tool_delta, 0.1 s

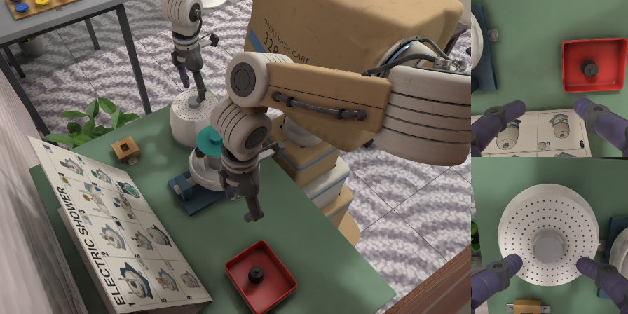R -113 672 716, 0 100 0, 56 0 -83, 50, tips 0 -34 146, 0 33 147. L 6 622 349, -1 100 1, 55 1 -83, 44, tips 0 31 146, 0 -30 146. Base. Camera 831, 0 80 60, 100 0 0

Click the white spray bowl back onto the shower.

R500500500500500500501t500500500i500500500 L495512518499500500501t500500500i500499500 B500500500
